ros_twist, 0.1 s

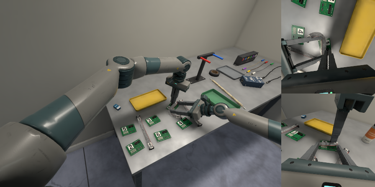R 713 -43 868, 34 80 -49, 92 -39 0, 79. L 744 -22 891, 0 -1 -100, 39 92 -1, 5. Camera 137 22 1460, 72 21 -66, 28 -96 0

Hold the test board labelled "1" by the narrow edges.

right_twist: {linear: {x: 0.000, y: 0.000, z: 0.000}, angular: {x: 0.00, y: 0.00, z: 0.00}}
right_gripper: {position: 0.073}
left_twist: {linear: {x: 0.010, y: -0.006, z: -0.004}, angular: {x: 0.00, y: 0.00, z: 0.00}}
left_gripper: {position: 0.000}
